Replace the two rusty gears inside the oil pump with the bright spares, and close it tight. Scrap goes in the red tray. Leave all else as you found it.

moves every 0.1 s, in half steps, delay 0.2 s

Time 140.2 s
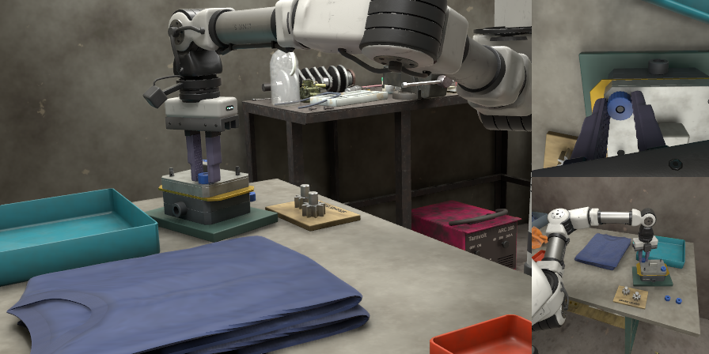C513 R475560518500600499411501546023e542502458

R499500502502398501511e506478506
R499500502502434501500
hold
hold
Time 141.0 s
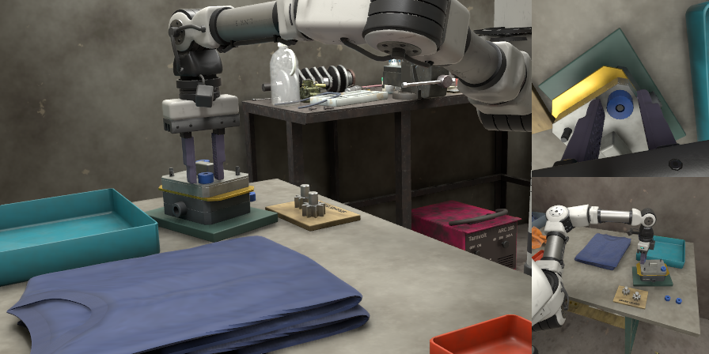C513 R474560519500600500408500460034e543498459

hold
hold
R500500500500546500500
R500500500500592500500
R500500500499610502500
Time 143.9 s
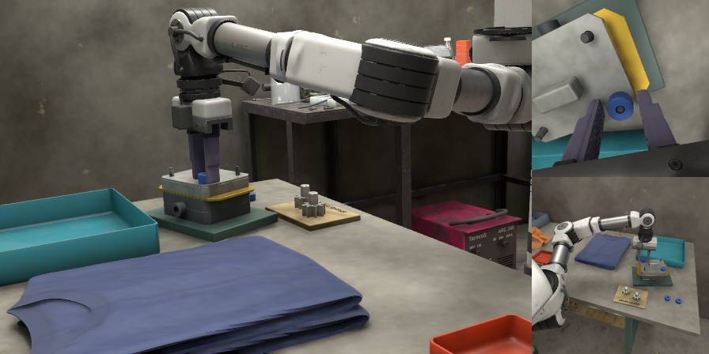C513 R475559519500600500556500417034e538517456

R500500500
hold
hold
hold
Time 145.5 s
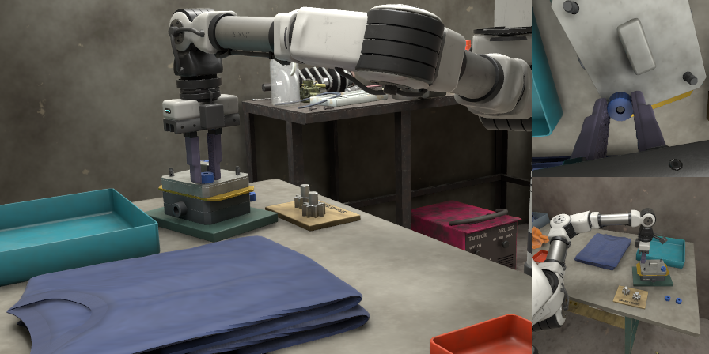C513 R474560519500600500577500563023e540508457

R502500501501390498500
R502500501501388498500e501494503
R502500501501388498500
R502500501501390498500e498506499
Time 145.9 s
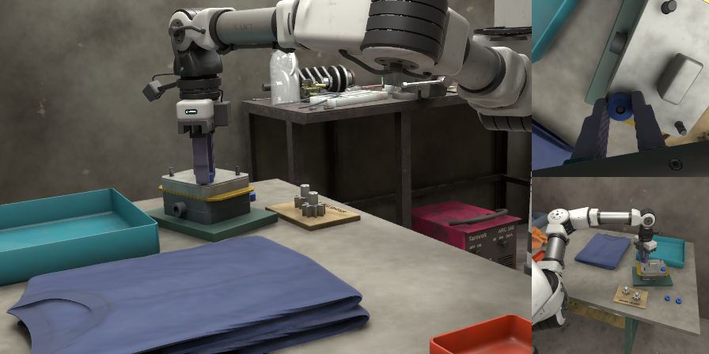C513 R474560518500600500506500600023e542502458

R502500501503390499500e498510496
R501500503503390499500
R501500503502390501500e498506499
R501500503502388501500e499510497
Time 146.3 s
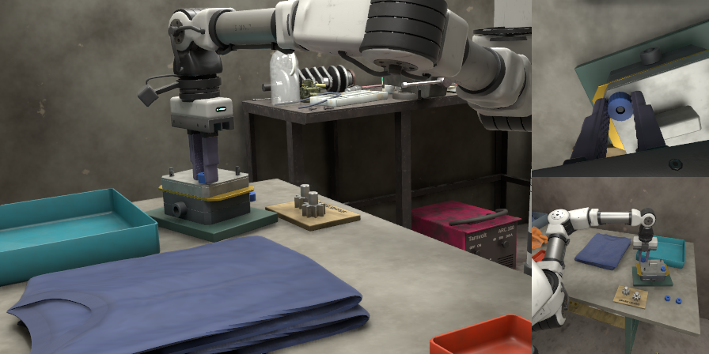C513 R474559518500600500431500572023e542503458

R501500503503388499500
R501500503503390499500
R501500503502398501511
R501500503500434500500
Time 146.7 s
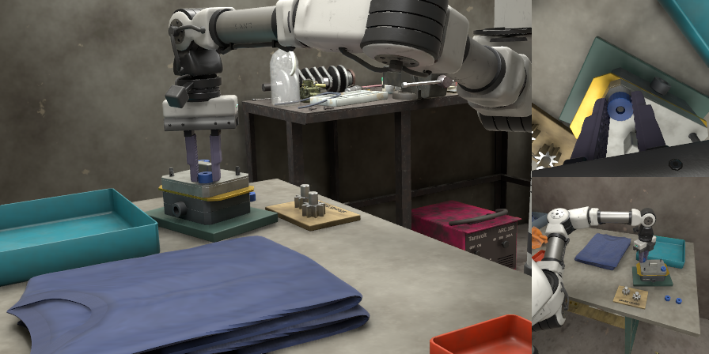C513 R475559518500600500400500498023e542501458

hold
hold
hold
hold
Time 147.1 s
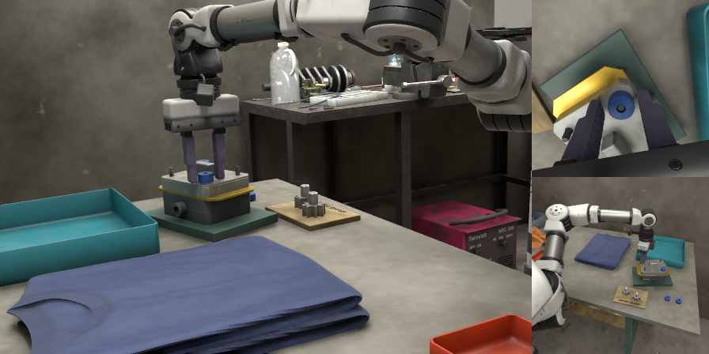C513 R475559519500600499408500460034e543497460

hold
R498500499500546500500
R498500499500592500500
R500500500500608500500e491538487
R500500500500610500500
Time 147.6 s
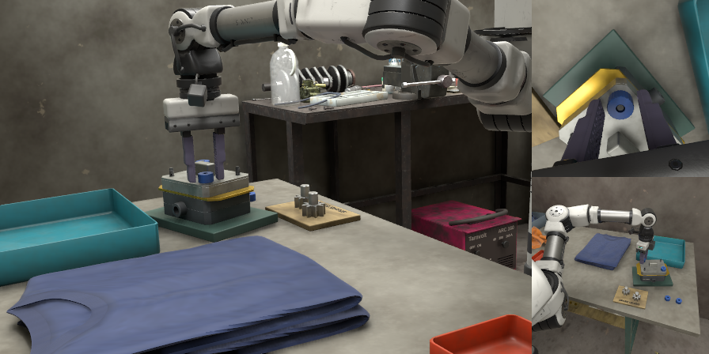C513 R474559519500600500402500482034e543498459

R500500500500612500500
R500500500499610502500
R501500498499610502500
R500500500500610500500
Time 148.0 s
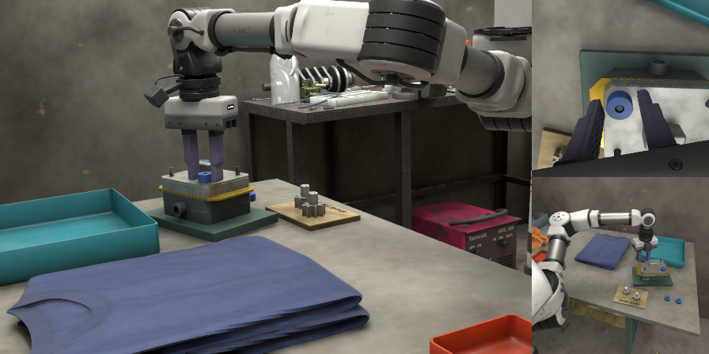C513 R474559519500600500420500560034e541505457

R500500500500610500500
R500500500499612502500
R500500500499612502500
R500500500497610501500e490528501
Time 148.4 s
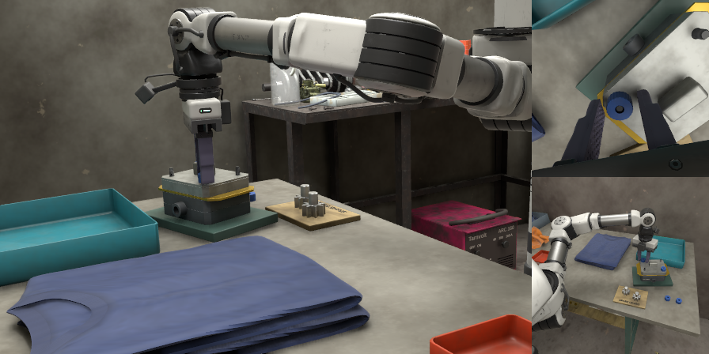C513 R475559519500600500489500599034e540510457

R500500500498610499500
R500502500500610500500
R500500500500612500500e500500500
R500500500499612502500e506486499
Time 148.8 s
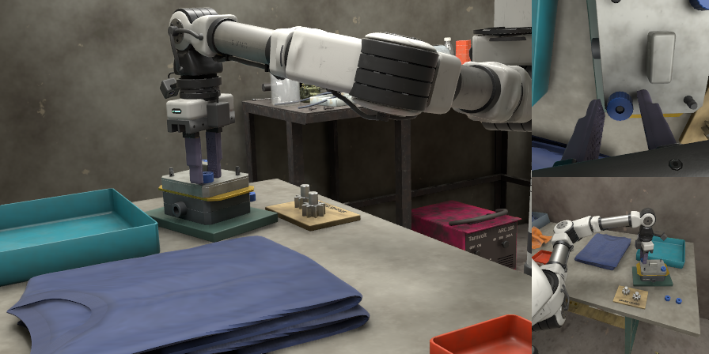C513 R474559519500600500565500576034e538516456

R500500500499610502500
R500500500500610500500
R500500500498610499500e497508501
R500500500497612501500e501486503
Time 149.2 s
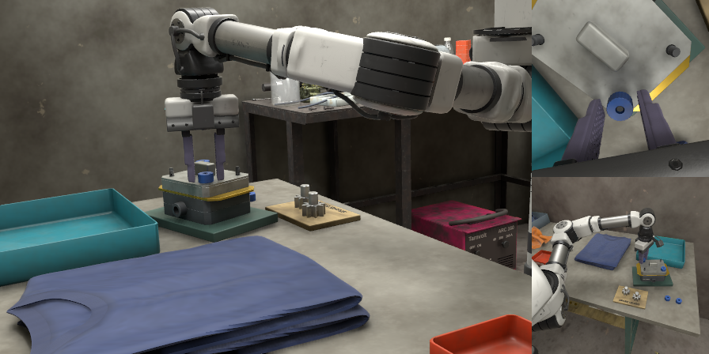C513 R475559519500600500600500503034e539516456

R500500500500612500500
R500500500500602500500
R500502500500564500500
R500500500500524500500
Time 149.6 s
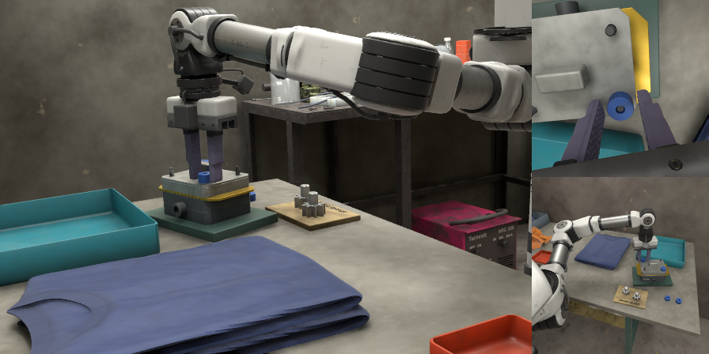C513 R475559519500600500571500429034e538516456

hold
R500500500500500500466
hold
hold
hold
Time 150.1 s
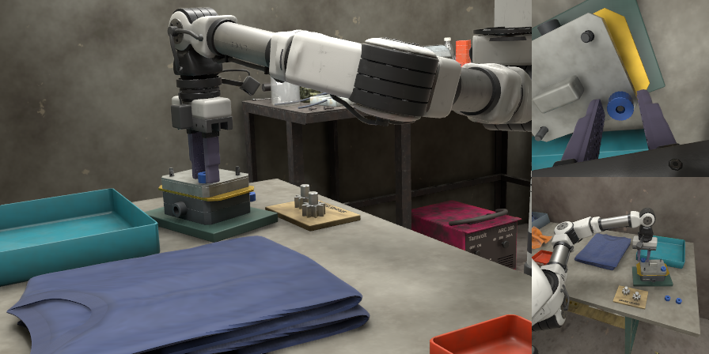C513 R475559519500600500556500417034e538517456

hold
hold
R500500500500492500500
R500500500500454500500
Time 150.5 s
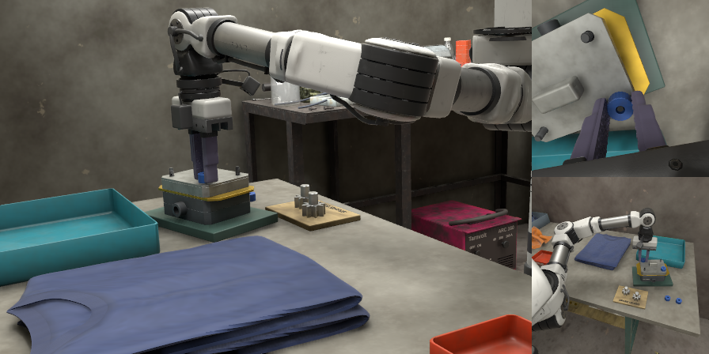C513 R475559519500600500556500417023e538517456

R500500500500414500500
R500500500500394500500
R500500500500390500500
R500500500501388498500
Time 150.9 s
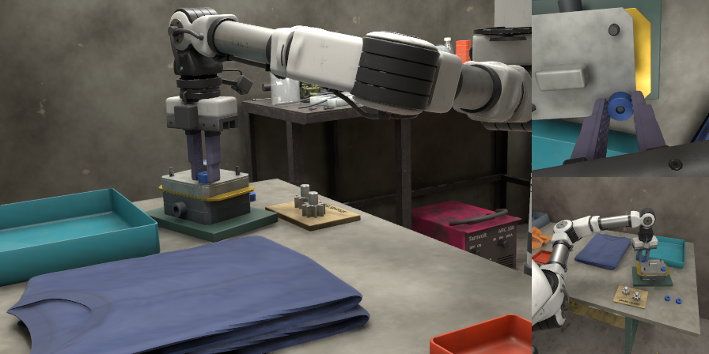C513 R475559519500600500585500448023e538516456

R500500500501388498500
R500500500502390501500
R500500500500390500500
R500500500501388498500
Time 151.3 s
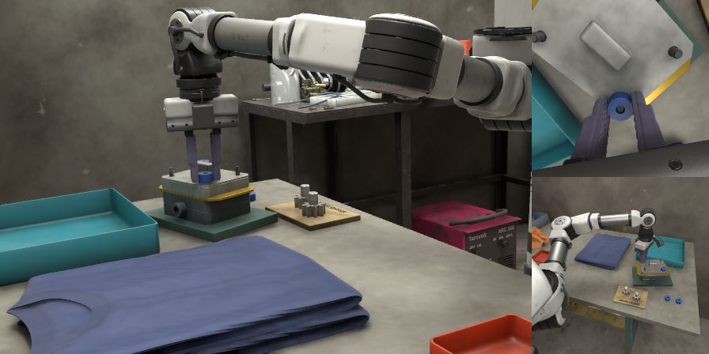C513 R474559519500600500596500527023e539511457

R500500500502388501500
R500500500502390501500
R502500501501390498500
R502500501501388498500e499498502
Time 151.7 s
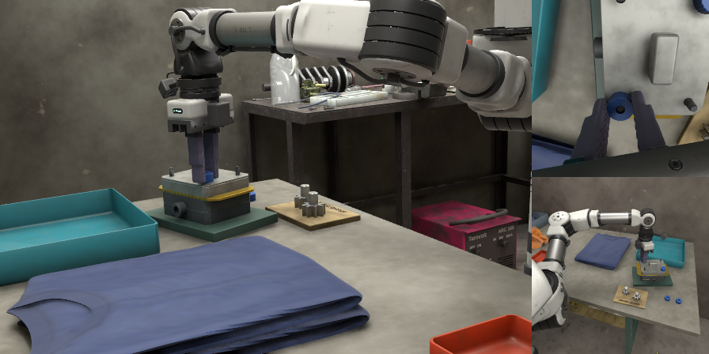C513 R474559518500600500545500589023e541505457

R502500501503388499500
R502500501503390499500e498506499
R502500501501390498500e498506499
R501500503503390499500
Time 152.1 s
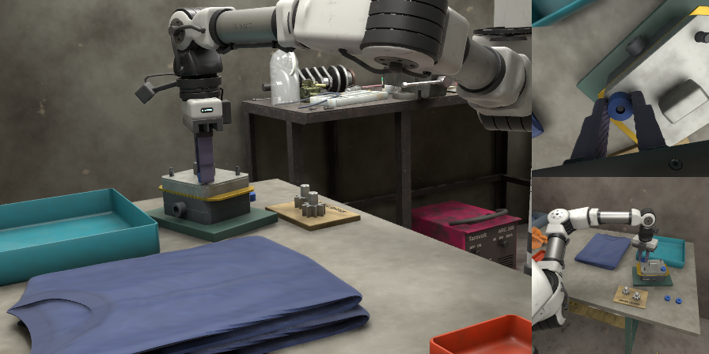C513 R474559518500600500465500594023e542502458

R501500503502390501500e499506497
R501500503500388500500
R501500503503388499500e503490502
R501500503502390501500
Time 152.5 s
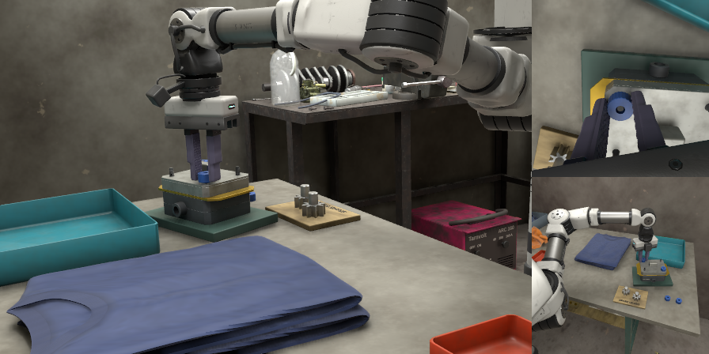C513 R474559518500600499408500538023e542502458

R501500503502398501511
R501500503502436501500
R499500502500476500500
hold
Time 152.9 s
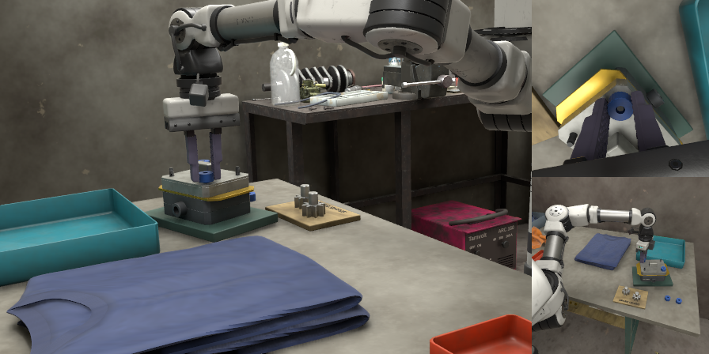C513 R475559518500600500407500464023e543498459

hold
hold
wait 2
R500500500500546500500
R500500500500592500500
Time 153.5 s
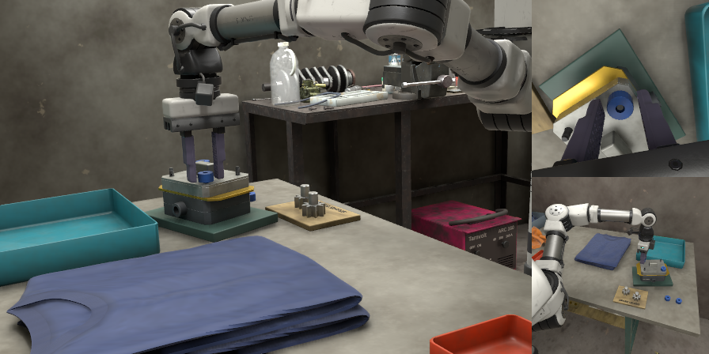C513 R474559519500600500408500460034e543497460

R501500498500610500500
R500500500500610500500e492536490
R500500500500610500500
R500500500499610502500
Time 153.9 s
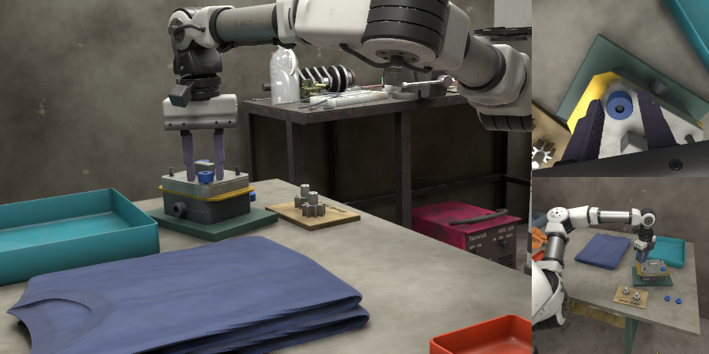C513 R474559519500600500401500512034e542501458

R500500500499610502500
R500500500497610501500
R500502500498612499500
R500500500500612500500
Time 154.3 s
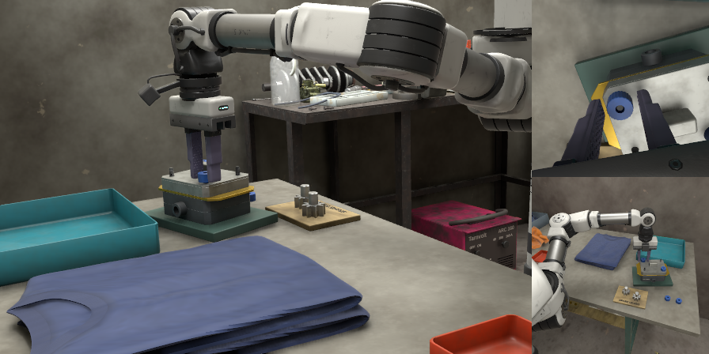C513 R475559519500600500441500581034e541507457

R500500500500610500500
R501500498499610502500e496528495
R500500500499610502500
R500500500500610500500
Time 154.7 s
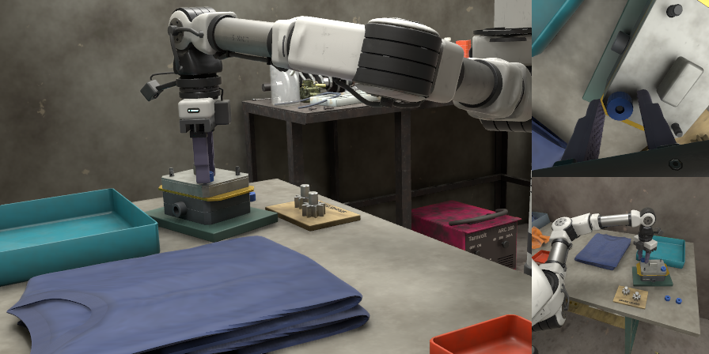C513 R475559519500600500520500598034e539512456

R500500500500612500500e500500500
R500500500500612500500e502488501
R500500500497610501500
R500500500499610502500
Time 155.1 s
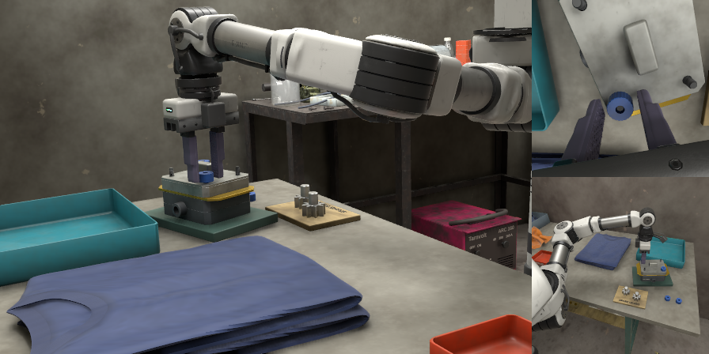C513 R474559519500600500585500552034e538516456

R500502500500612500500
R500500500500612500500e501488503
R499500502499610502500
R500498500499602502500
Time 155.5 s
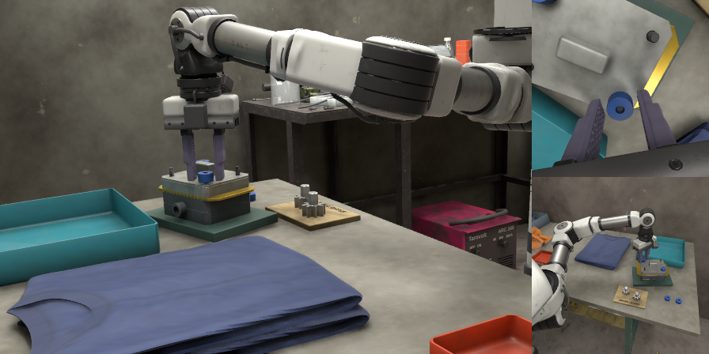C513 R475559519500600500596500473034e538517456

R500500500500566500500
hold
hold
R500500500498500499466
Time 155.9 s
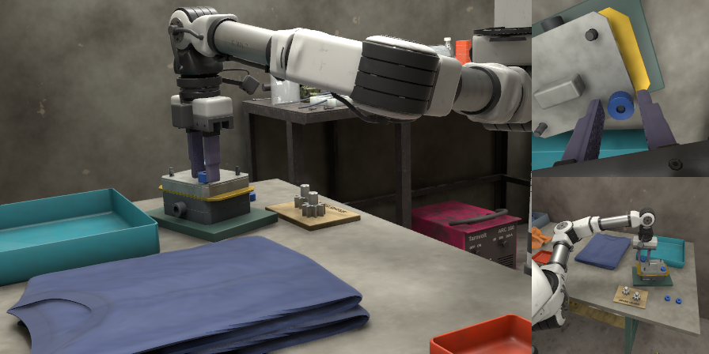C513 R474559519500600501557501418034e538517456

hold
hold
hold
R500500500502492501500
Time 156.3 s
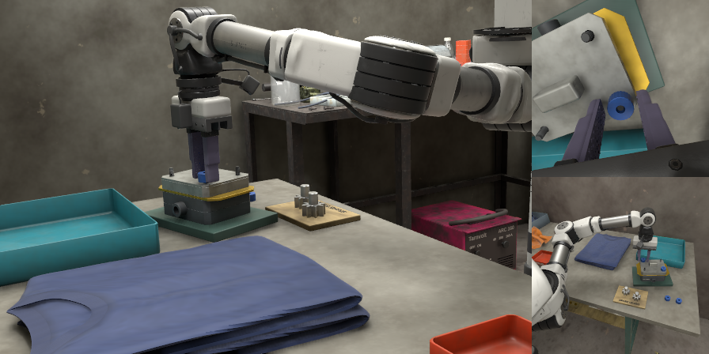C513 R474559519500600500555500417026e538517456

R500500500502454501500
R500500500500412500500
R500500500500394500500
R500500500500390500500
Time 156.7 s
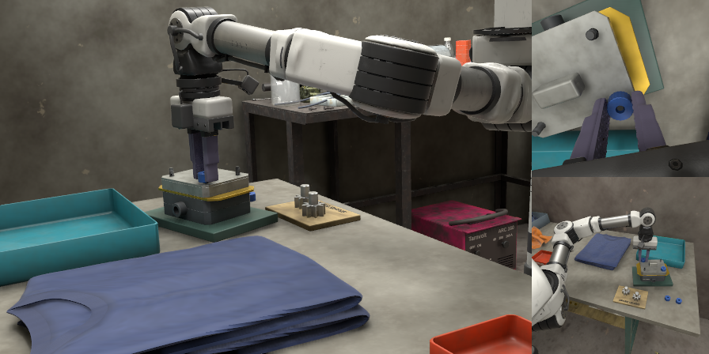C513 R474559519500600500567500425024e538516456

R500498500500388500500
R500498500502388501500
R500498500502390501500
R500498500503390499500
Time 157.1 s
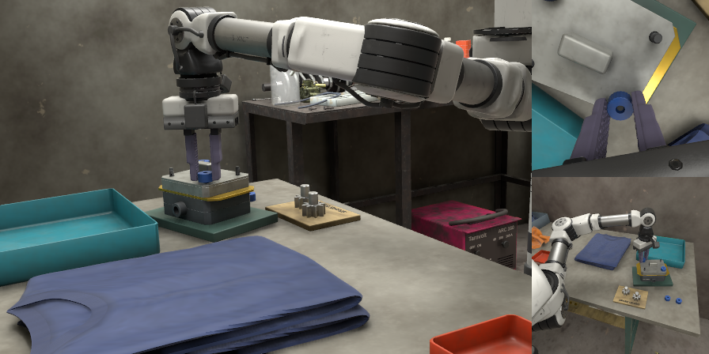C513 R475559519500600500600500497024e539511457

R499498502503390499500
R499498502500388500500
R499498502500388500500
R500498500501390498500e503488502
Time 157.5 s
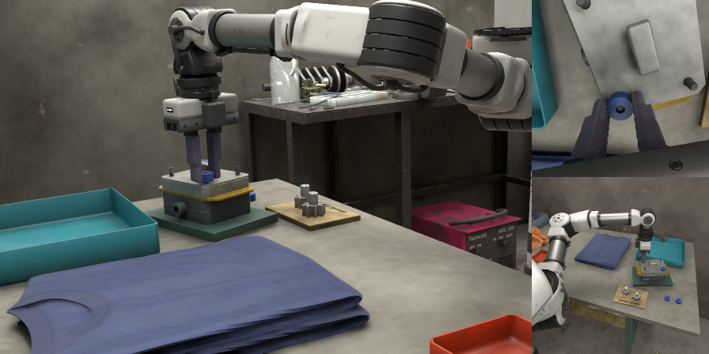C513 R475559518500600500571500571024e541506457

R500496500502390501500e500500500
R499496502502388501500
R499496502503388499500e500502500
R499496502503390499500e498504499
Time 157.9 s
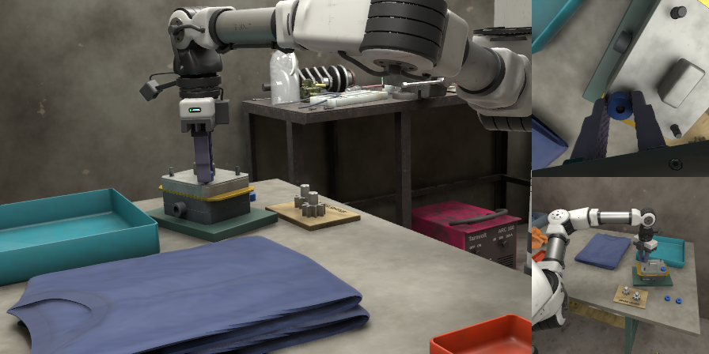C513 R475559518500600499496501600024e542503458

R499496502502390501500e500498500
R500496500502388501500e499506497
R500496500502388501500
R499496502502390501500e503488502
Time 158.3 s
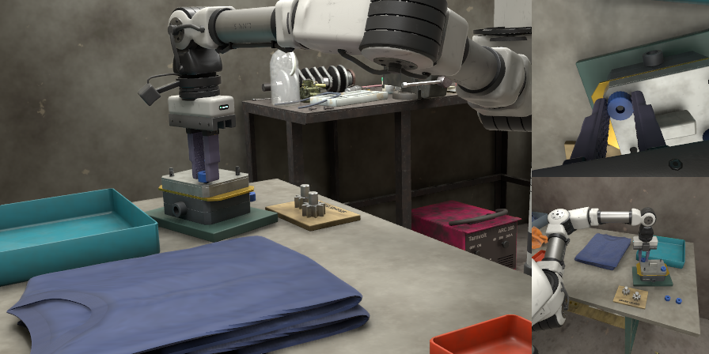C513 R475559518500600500424500565024e542502458

R499494502502390501500e500502500
R499494502502396501500
R500498500501434498500
hold
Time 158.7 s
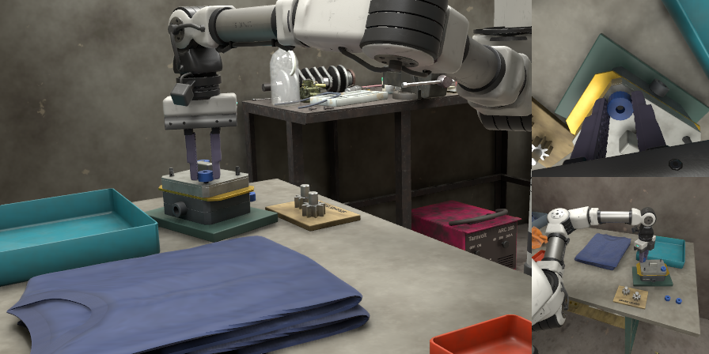C513 R474558519500600500401500488024e542502458

R502502501500496500500
hold
R500500500
R500498500
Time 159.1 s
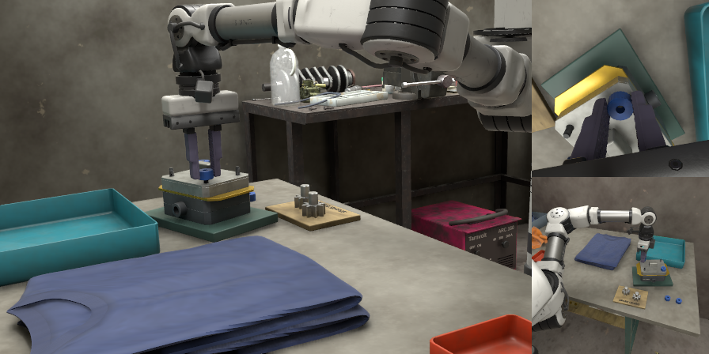C513 R474558519500600500409500460024e542500459

R500492500
R500482500
R500474500
R502470504500508500500
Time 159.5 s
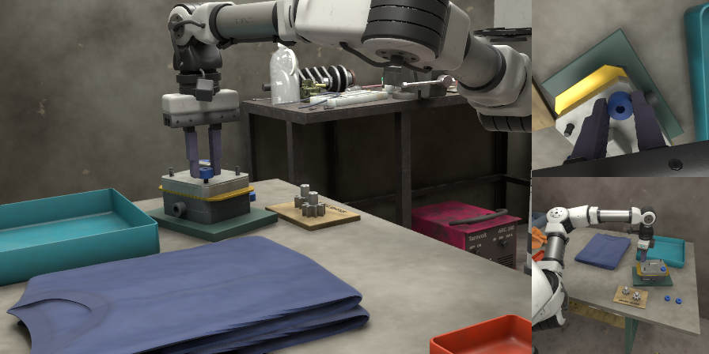C513 R475557519500600500409500459024e542500459

R511466524500538500500e492502505
R522464544500570500500
R528476560498588499500
R532488570498592499500
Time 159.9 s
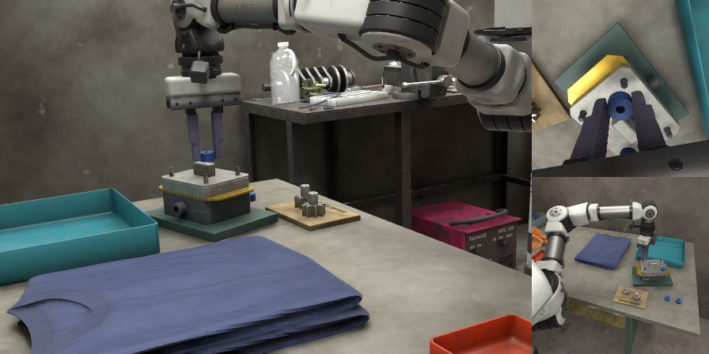C513 R476550522500600500403500478024e542499460

R534496574500594500500
R536500575500594500500
R536500575502592501500
R534500574500592500500e464522531
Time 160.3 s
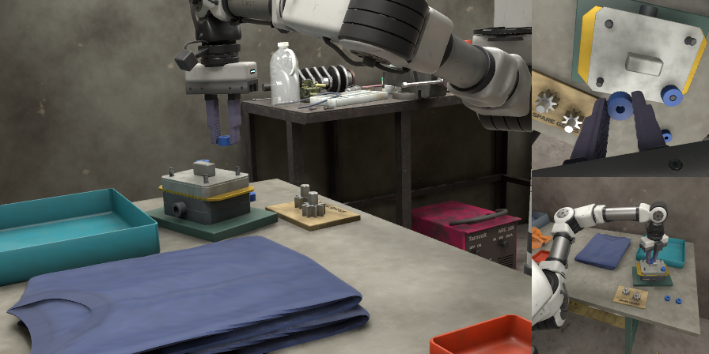C513 R483548537500600500411500545024e537501464

R534500574500592500500e460526536
R534502574500592500500
R534502574500592500500
R534506574500594500500
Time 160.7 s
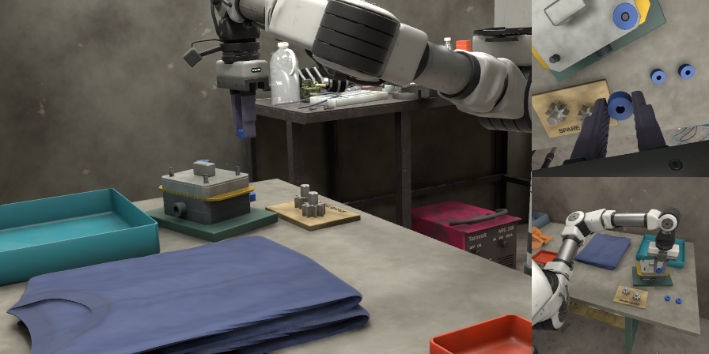C513 R491548553500600500460500592024e529505471

R532518570502594501500
R530534561502592501500e475512539
R520554546500592500500e481514530
R512568529500594500500
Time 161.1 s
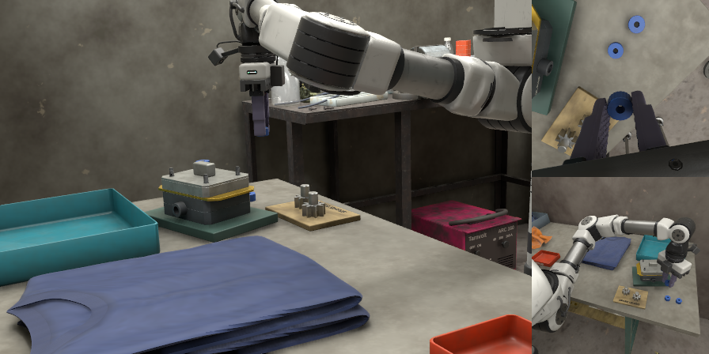C513 R498551568500600500528500596024e521509481

R508578514500594500500
R502580504499592502500
R500578500500588500500
R500572500500580500500
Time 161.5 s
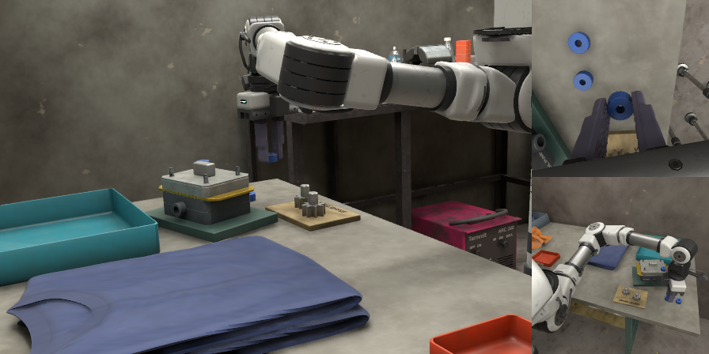C513 R501566573500600500583500555024e517516485

R500556500502550501500
R500538500502518501512
R500520500
hold
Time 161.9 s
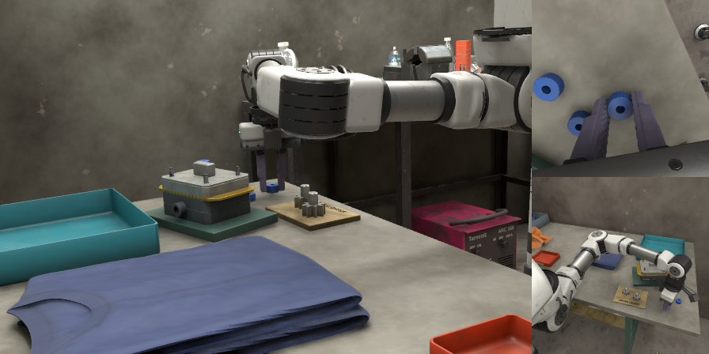C513 R501580574500600500599500512024e516526485

hold
hold
hold
hold
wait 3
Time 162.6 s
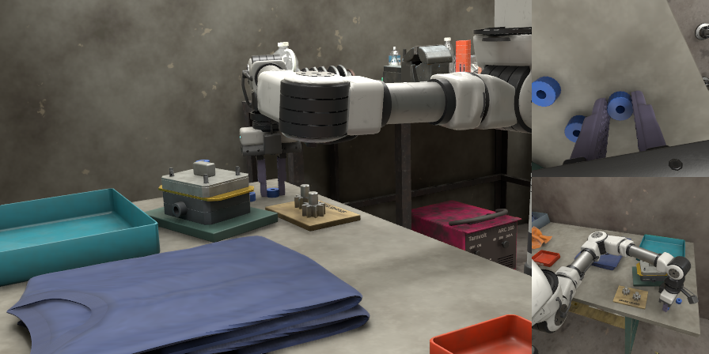C513 R501581574500600500599500511029e516527484

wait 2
R500484500
R500466500500506500500
R500448500499536502500
R498436499499566502500e500482504
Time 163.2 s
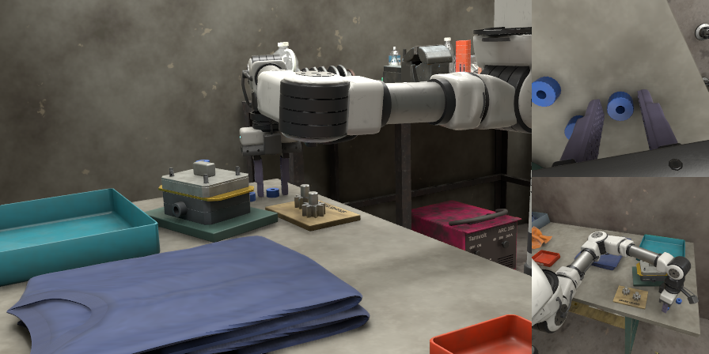C513 R501580574500600500599500512036e516527484

R498430499500580500500e499480509
R496430495498584499500e506452502
R489432488499586502500e510446499
R480438480499586502500e515446491
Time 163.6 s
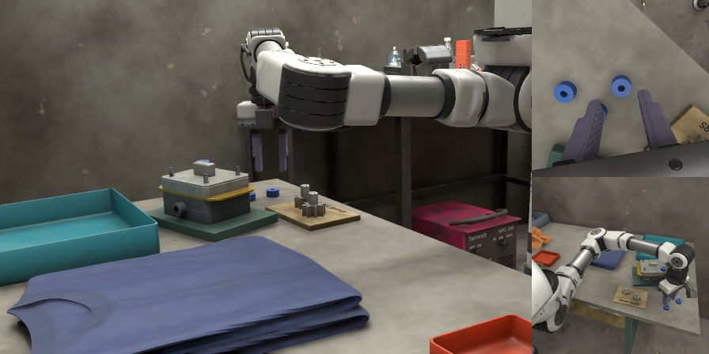C513 R500567573500600500596500471036e516522485

R465454469500584500500e517462485
R455468459498584499500e520466480
R451482455500586500500e515486481
R447494452499586502500e510502480
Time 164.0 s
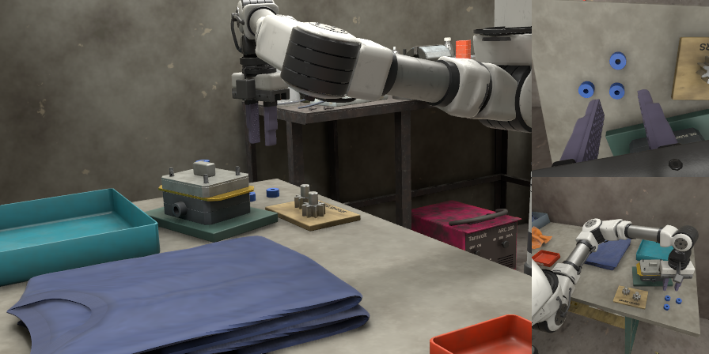C513 R496554569500600500560500420036e519512483

R446500451499584502500e512496481
R446502451499584502500e509502482
R447500452499586502500e504514486
R447502452499584502500
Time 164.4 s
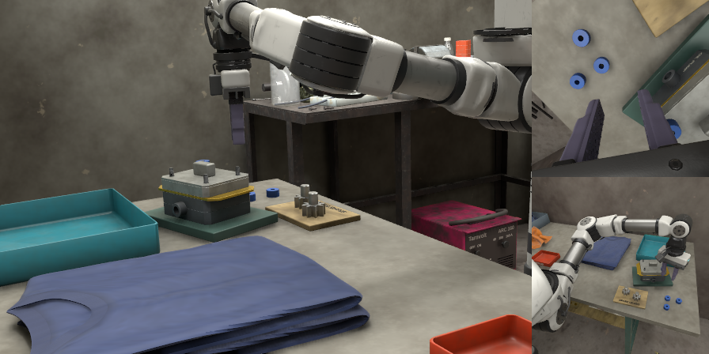C513 R485552559500600500502500400036e522510479

R453502458499576502500
R463500465499562502500
R478500479500536500500
hold
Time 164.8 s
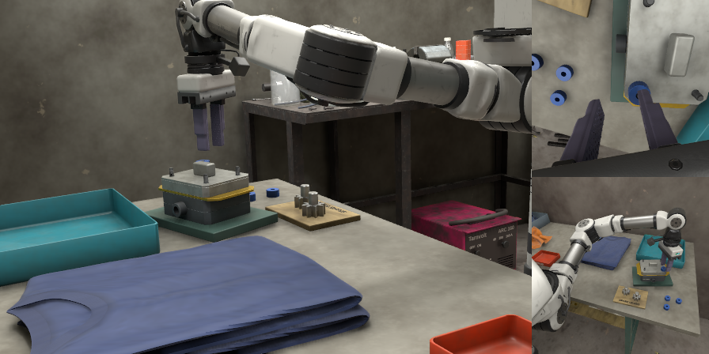C513 R474552550500600500444500417036e523513476

hold
R501500503497500501500
hold
R500500500500500500500
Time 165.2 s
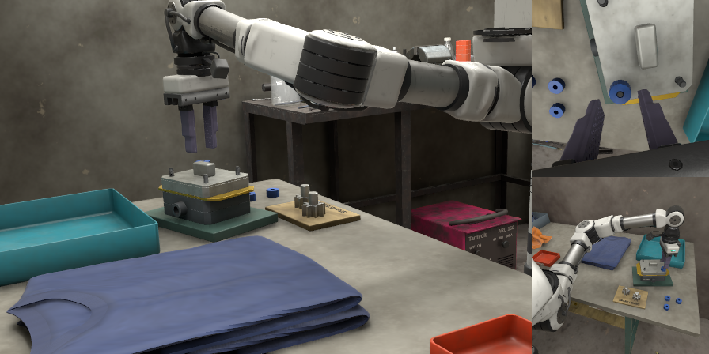C513 R471552547500600501432501427036e523515476

R500504500
R500516500
R500530500
R500536500
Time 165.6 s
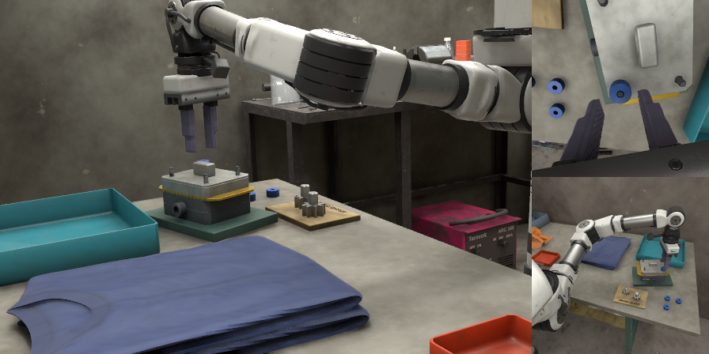C513 R471552547500600500432500427036e522514476

R500534500
R500522500
hold
hold
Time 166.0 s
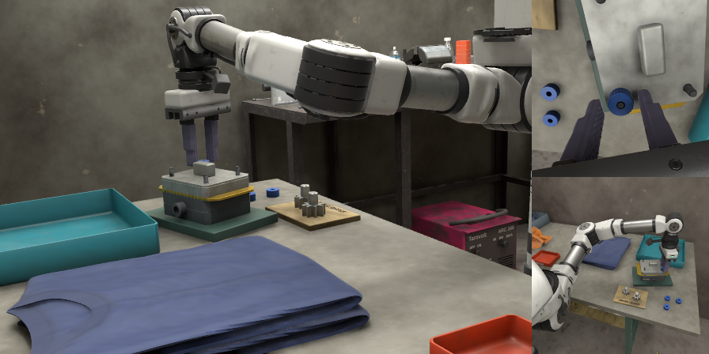C513 R471559547500600500432500427036e522518475

R500498500500500500464
hold
hold
hold
